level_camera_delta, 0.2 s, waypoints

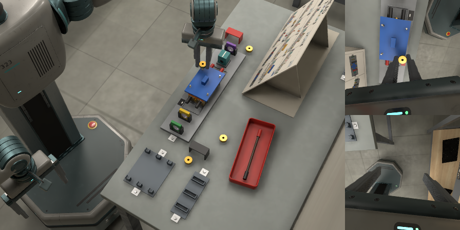R -418 1174 456, 0 100 0, -69 0 -72, 128. L 39 1229 941, 0 100 0, -96 -1 26, 23. Base. Camera 2198, -4 86 52, 100 5 0

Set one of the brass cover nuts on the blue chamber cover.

R500500500500500500500 L499512500500500500490 B500500500
